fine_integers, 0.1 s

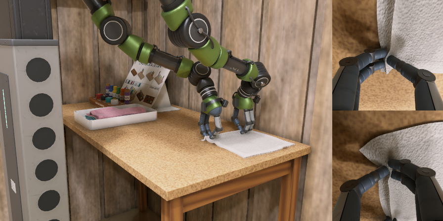R 615 -239 816, 4 -2 -100, -13 -99 2, 0, tips 0 -7 141, 12 9 144, -12 11 144. L 455 -214 816, 4 1 -100, -13 -99 -2, 0, tips 0 7 141, 12 -10 144, -12 -10 144. Base. Camera -393 -953 1167, 63 74 -22, 76 -65 1
61476,-23886,81606,31118,-2077,606,0,0,-663,14123,1152,906,14398,-1152,1091,14419,45529,-21415,81583,-31178,2060,-594,0,0,668,14092,1152,-958,14395,-1151,-1047,14397,0,0,0

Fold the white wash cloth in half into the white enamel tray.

61337,-23616,81301,31187,-2095,589,0,0,934,13318,1151,-453,13822,-1151,-483,13816,45405,-21447,81395,-31200,2062,-565,0,0,-837,13285,1152,421,13785,-1151,414,13831,3,-19,-1
